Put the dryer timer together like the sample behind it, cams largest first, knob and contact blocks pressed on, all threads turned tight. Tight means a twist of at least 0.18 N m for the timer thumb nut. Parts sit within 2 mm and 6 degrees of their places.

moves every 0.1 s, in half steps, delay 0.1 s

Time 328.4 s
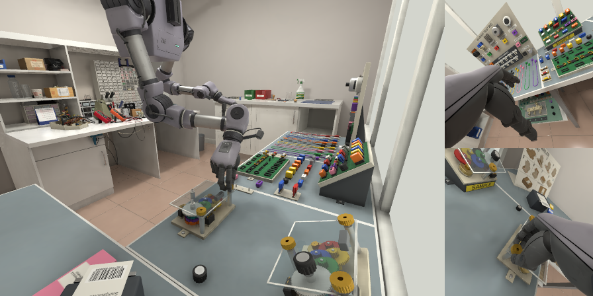C518 R503576388500600500470500405020t513529624i522564626m505563625r488543556l472540551e434523441 L511550550523597495405524521096t515512623i526395624m505394625r484394622l460398603e399499581

R502500500500398500500t500499500i500501500
R502500500500392500500m500501500
R498500500500392500500t500498500i500503500m500502500
R498500500500392500500t500496500i500504500m500504500
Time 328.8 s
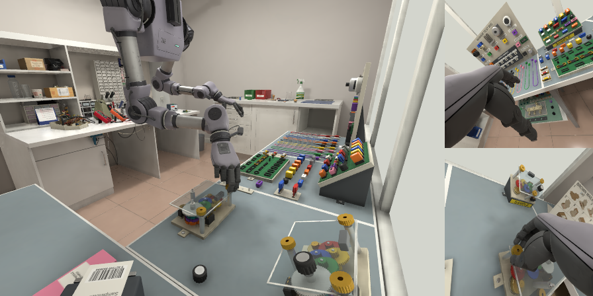C518 R503576388499600500546500411024t514527624i522565626m505565625r488542556l472540551e416524440 L511550550523597495405524521096t515512623i526395624m505394625r484394622l460398603e399499581

R498500500500392498500
R498500500502394498500t500498500i500502500r500500501l500500501
R498500500502392500500t501501500i500501500r500499505l500499504
R498500500502392500500r500498506l501498505
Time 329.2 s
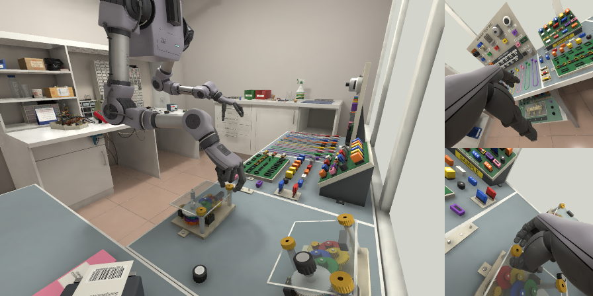C518 R503576388500600499596500472030t514524624i522568626m505568625r488541557l472539553e404522423 L511550550523597495405524521096t515512623i526395624m505394625r484394622l460398603e399499581

R500500500502390500500r500498506l500498506
R500500498502390502500r500500505
R498500498502392502500r500500504l500500503
R498500500504392501500
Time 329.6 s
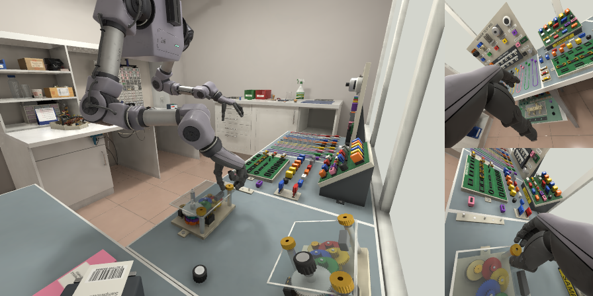C518 R503576388501600498586501551029t514525624i522569626m505568625r489540565l473538559e407517400 L511550550523597495405524521096t515512623i526395624m505394625r484394622l460398603e399499581

R498500500504392503500
R502498500502408502500
R502498500502430502500
R498500500502460504500
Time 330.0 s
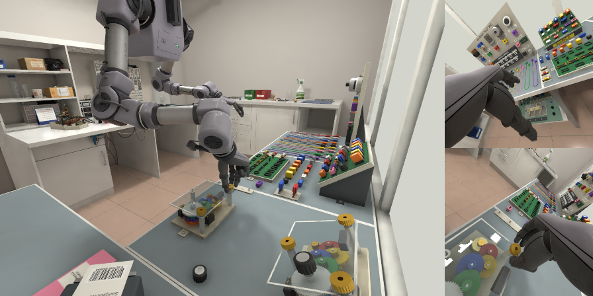C518 R503576388501600499536500593029t514525624i522569626m505568625r489540566l473538559e423516394 L511550550524597495405524521096t515512623i526395624m505394625r484394622l460398603e399499581

R498498500
hold
hold
Rt501502500i500497500m500498500
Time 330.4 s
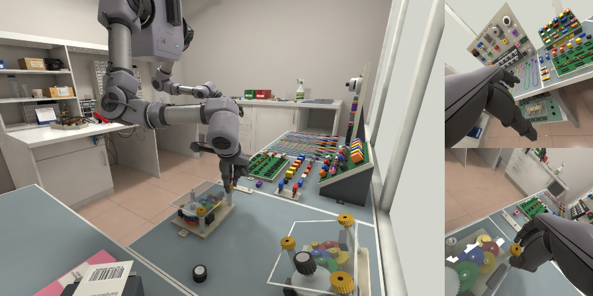C518 R502576388500600500530500595029t514525624i522569626m505568625r489540566l473538559e425516395 L511550550523597495405524521096t515512623i526395624m505394625r484394622l460398603e399499581

R500502500500504500500t501506500i499494500m500495500
R498502500500526500500m500495500
R498500500500548500500t500505500i499494500m500495500
R498500500500562500500t500500499i500499500m500495500
